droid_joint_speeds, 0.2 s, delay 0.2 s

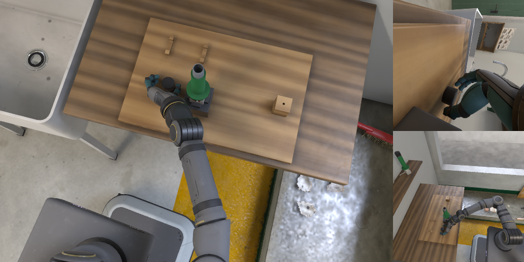R joints 76 88 81 111 -67 23 -92, 560 17 40, 78 3 -63, -3 100 1, 49, tips 13 8 105, 20 70 106, 5 70 105. Torso joints 539. Base. Camera 259 -181 961, 22 8 -97, 35 -94 0

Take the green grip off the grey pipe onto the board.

[0.32, -0.75, 0.33, 0.43, 0.05, -0.26, 0.76, 0.42, 0.000, -0.020, 0.000, 0.005, 0.005, 0.000, 0.000, 0.005, 0.000, 0.000, 0.000, 0.000, 0.00]
